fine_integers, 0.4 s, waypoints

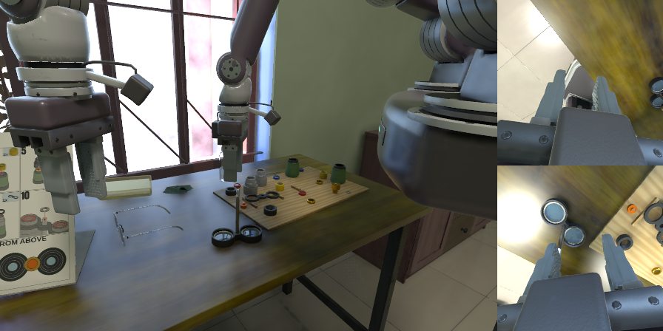R 447 -44 155, 0 0 -100, 33 -95 0, 53. L 466 293 226, 0 -1 -100, 25 -97 1, 36. Base. Camera 133 481 382, 44 -84 -33, -88 -47 3
44654,-4440,15494,30978,5203,46,5296,46569,29313,22558,31102,4027,-39,3614,0,0,0

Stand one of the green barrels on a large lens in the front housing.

44458,-19853,14129,30994,5212,-60,5303,46589,29286,22566,31122,4005,-44,3614,2,-6,0
